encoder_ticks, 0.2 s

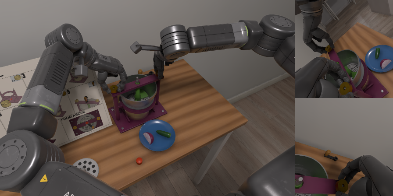R joints 96 13 -87 92 56 -100 99, 532 -16 186, 0 0 -100, 91 -42 0, 20, tips 14 29 124, 23 64 125, 6 64 125, -10 43 56, -22 41 51. L joints 88 37 -73 71 114 -85 -62, 533 163 187, 0 0 -100, 11 99 0, 19, tips 18 -29 124, 24 -63 125, 6 -64 125, -10 -42 56, -22 -41 51. Torso joints 269. Base. Camera 74 301 666, 57 -34 -75, -48 -87 2
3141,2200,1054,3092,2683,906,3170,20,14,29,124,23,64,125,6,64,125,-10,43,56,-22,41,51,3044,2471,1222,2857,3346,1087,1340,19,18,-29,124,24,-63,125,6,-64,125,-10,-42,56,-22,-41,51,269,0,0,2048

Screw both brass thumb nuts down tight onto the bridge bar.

3141,2198,1056,3086,2687,907,3165,5,17,45,119,22,58,123,6,57,122,-10,43,56,-21,41,52,3043,2470,1223,2855,3346,1087,1338,5,14,-43,120,23,-57,123,6,-58,123,-10,-42,57,-21,-41,52,269,0,0,2048
